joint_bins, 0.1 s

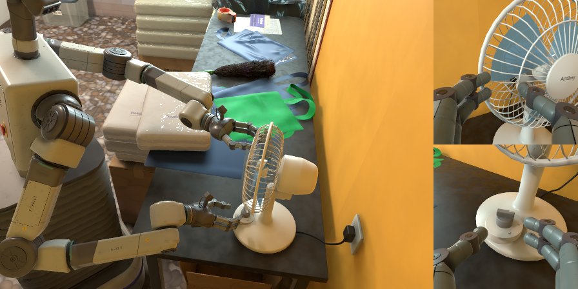R joints -36 16 45 123 -118 27 -122, 418 -548 69, 89 -23 -39, -19 -97 14, 45, tips 0 -32 146, 12 30 147, -12 31 147. L joints 85 -21 -87 49 -124 -6 -75, 540 -478 262, 31 -95 4, -95 -31 -2, 33, tips 0 24 146, 12 -27 149, -12 -26 149. Torso joints 190. Camera -55 -1037 991, 46 57 -68, 80 -60 4

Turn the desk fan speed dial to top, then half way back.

122 125 130 132 134 126 124 92 128 128 128 128 128 128 128 128 128 123 132 132 135 128 131 122 74 128 128 128 128 127 128 128 127 128 128
